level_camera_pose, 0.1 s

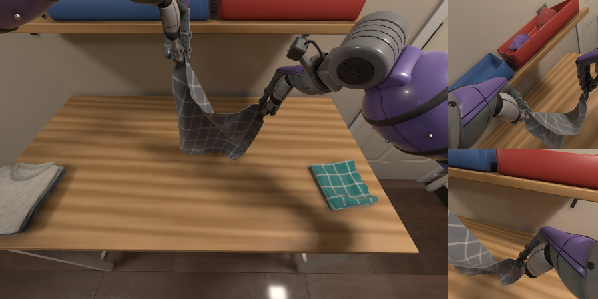R 95 283 351, -43 90 0, 7 4 100, 0, tips 15 39 125, 23 51 126, 3 46 125, -12 46 121. L -87 169 372, 0 100 0, -29 0 -96, 0, tips 15 -45 125, 23 -54 127, 2 -47 125, -13 -47 122. Base. Head 0 52. Camera 1318, 0 78 62, 100 0 0
R524571338457590500507504600000t500500500i500500500m500500500r500500500 L478542343500600500471500404000t500500500i500500500m500500500r500500500 B500500500 E500500

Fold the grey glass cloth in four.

R526567339467594498501502600000t504529486i496481491m502492496 L476545343500600500473500404000t504472486i496521491m502508495r500499500
